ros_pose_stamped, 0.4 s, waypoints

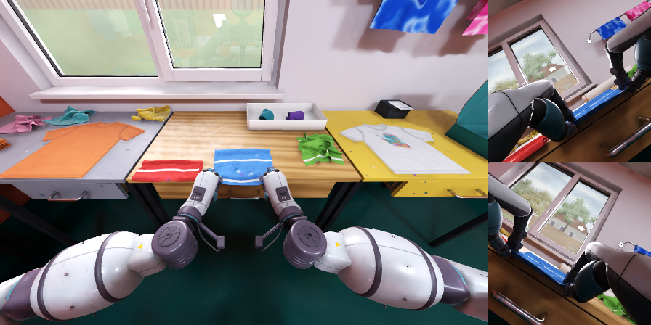R 659 -75 775, 77 13 -63, 62 10 78, 0, tips 22 47 154, 30 65 156, 6 64 154. L 658 97 775, 77 -12 -63, -62 12 -78, 0, tips 21 -45 154, 30 -62 155, 5 -60 154. Base. Head 0 42. Camera 266 0 1220, 74 0 -67, 0 -100 0
right_pose: {position: {x: 0.6589, y: -0.0754, z: 0.7746}, orientation: {x: 0.583, y: 0.689, z: 0.331, w: 0.277}}
right_gripper: {position: 0.0000}
right_thumb: {thumb_x: 0.0216, thumb_y: 0.0467, thumb_z: 0.1542}
right_index: {index_x: 0.0299, index_y: 0.0649, index_z: 0.1556}
right_middle: {middle_x: 0.0057, middle_y: 0.0639, middle_z: 0.1544}
left_pose: {position: {x: 0.6585, y: 0.0972, z: 0.7746}, orientation: {x: -0.580, y: 0.692, z: -0.324, w: 0.284}}
left_gripper: {position: 0.0000}
left_thumb: {thumb_x: 0.0214, thumb_y: -0.0454, thumb_z: 0.1539}
left_index: {index_x: 0.0295, index_y: -0.0618, index_z: 0.1547}
left_middle: {middle_x: 0.0054, middle_y: -0.0597, middle_z: 0.1543}
base: {forward: 0.0000, left: 0.0000, turn_left: 0.000}
head: {pan: 0.001, tilt: 0.732}

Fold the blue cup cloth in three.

right_pose: {position: {x: 0.6192, y: -0.0744, z: 0.7734}, orientation: {x: 0.572, y: 0.674, z: 0.359, w: 0.299}}
right_thumb: {thumb_x: 0.0225, thumb_y: 0.0597, thumb_z: 0.1502}
right_index: {index_x: 0.0291, index_y: 0.0538, index_z: 0.1516}
right_middle: {middle_x: 0.0055, middle_y: 0.0606, middle_z: 0.1530}
left_pose: {position: {x: 0.6187, y: 0.0958, z: 0.7727}, orientation: {x: -0.569, y: 0.679, z: -0.350, w: 0.304}}
left_gripper: {position: 0.0004}
left_thumb: {thumb_x: 0.0226, thumb_y: -0.0574, thumb_z: 0.1504}
left_index: {index_x: 0.0291, index_y: -0.0539, index_z: 0.1520}
left_middle: {middle_x: 0.0057, middle_y: -0.0573, middle_z: 0.1532}
base: {forward: 0.0000, left: 0.0001, turn_left: 0.000}
